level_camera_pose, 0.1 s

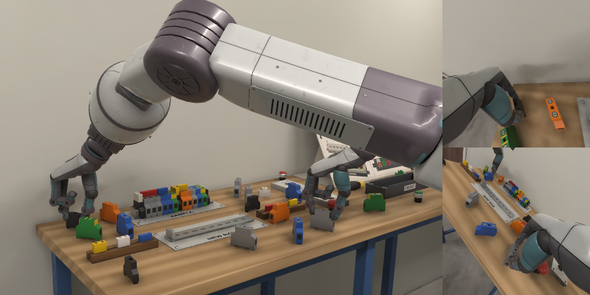R 264 400 1183, -3 100 2, -86 -4 51, 19, tips 22 31 154, 22 87 155, 8 54 93. L -348 411 1148, -3 100 1, 95 3 -30, 16, tips 21 -30 153, 23 -80 155, 8 -54 92. Camera 451, 0 20 98, 100 -2 0
R566600546497600502414496551019t500500500i500500500m500500500 L413603537497600501595503470016t500500500i500500500m500500500

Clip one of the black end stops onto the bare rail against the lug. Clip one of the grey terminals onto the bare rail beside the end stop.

R566600546497600502414496551002t501515496i502485497m500499496 L413603537497600501595503470001t501492499i501505499m500500496
